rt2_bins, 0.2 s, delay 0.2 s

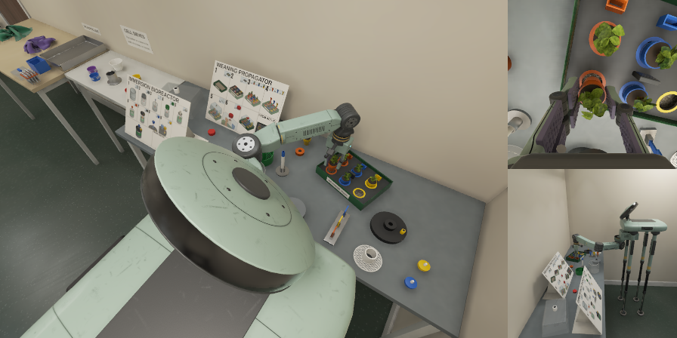R 765 31 883, 0 0 -100, -7 -100 0, 36. Base. Camera 17 -138 1736, 49 39 -78, 57 -82 -5

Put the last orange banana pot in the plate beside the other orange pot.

0 128 128 120 128 128 128 185 128 128 128
